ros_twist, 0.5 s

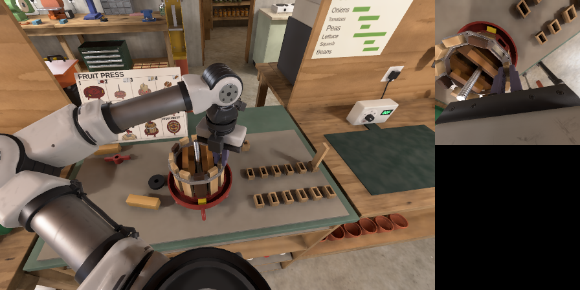R 569 -65 1075, -1 -1 -100, -50 -87 1, 11. Base. Camera 250 -11 1469, 69 -10 -72, -14 -99 0

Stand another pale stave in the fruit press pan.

twist: {linear: {x: -0.001, y: 0.000, z: 0.002}, angular: {x: 0.00, y: 0.00, z: 0.00}}
gripper: {position: 0.026}
cmd_vel: {linear: {x: 0.000, y: 0.000}, angular: {z: 0.000}}
